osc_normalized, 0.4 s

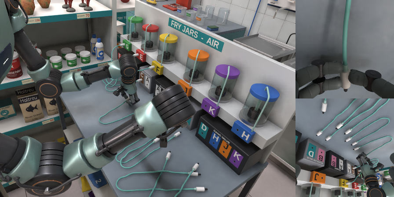R 556 -42 1070, 9 66 -75, -99 14 0, 126, tips 0 -75 146, 12 74 147, -12 74 147. L 492 319 875, 4 28 -96, -61 77 20, 6, tips 0 13 129, 12 -10 130, -12 -10 130. Base. Camera 410 -530 1516, 17 79 -59, 99 -15 7

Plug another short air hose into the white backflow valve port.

[0.000, 0.000, 0.000, 0.000, 0.000, 0.000, -1.00, 0.000, 0.000, 0.000, 0.000, 0.000, 0.000, 0.000, 0.000, 0.000, 0.168, 0.238, 0.032, 0.291, 0.213, -0.195, 1.00, 0.000, 0.000, 0.000, 0.000, 0.000, 0.000, 0.000, 0.000, 0.000, 0.000, 0.000, 0.000]
